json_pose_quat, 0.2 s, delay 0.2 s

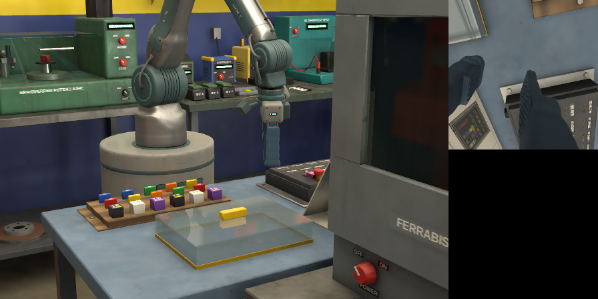R 438 116 124, -6 5 -100, -88 47 8, 46. Base. Camera 1659 -702 499, -85 48 -24, 49 87 0
{"arm": {"position": [0.438, 0.116, 0.124], "rotation": [0.016, 0.515, -0.856, -0.036], "gripper": 0.046}, "base": [0.000, 0.000, 0.000]}

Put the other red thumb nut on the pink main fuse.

{"arm": {"position": [0.435, -0.003, 0.117], "rotation": [0.006, 0.391, -0.920, -0.021]}}
